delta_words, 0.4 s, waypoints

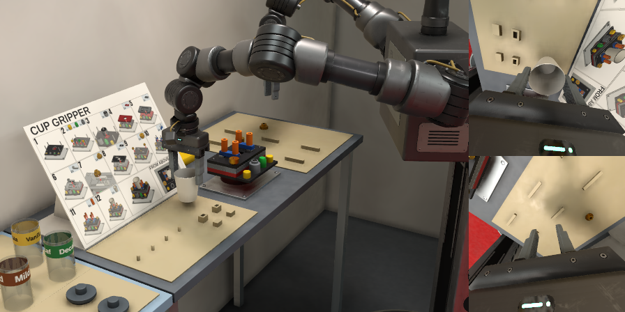R 111 557 1852, 0 100 0, -44 0 90, 36. L -119 648 1442, 1 100 0, -85 1 52, 63. Base. Camera 728, 0 38 92, 100 0 0

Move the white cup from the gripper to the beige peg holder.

R right 1 away 1 L down 20 tipaway 0 close 2
